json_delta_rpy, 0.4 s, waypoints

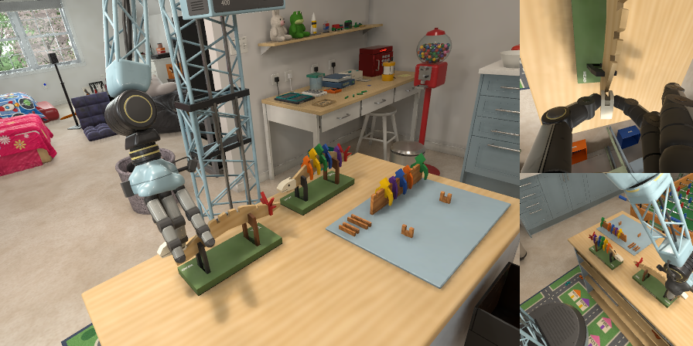R 631 -595 126, 34 -4 -94, 94 -3 34, 14, tips 0 -19 175, 30 105 172, 0 18 176, -30 95 176. Camera 1201 -792 542, -71 55 -44, 65 75 -10

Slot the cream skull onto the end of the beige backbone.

{"arm": {"position": {"x": 6.0, "y": 0.3, "z": -0.9}, "rotation": {"roll": 0.2, "pitch": 6.8, "yaw": 0.0}, "grip": 0.00, "thumb": {"thumb_x": 0.0, "thumb_y": 26.3, "thumb_z": -12.9}, "index": {"index_x": 0.0, "index_y": 4.0, "index_z": -3.0}, "middle": {"middle_x": 0.0, "middle_y": -35.7, "middle_z": -18.6}, "ring": {"ring_x": 0.0, "ring_y": -0.4, "ring_z": 0.2}}}
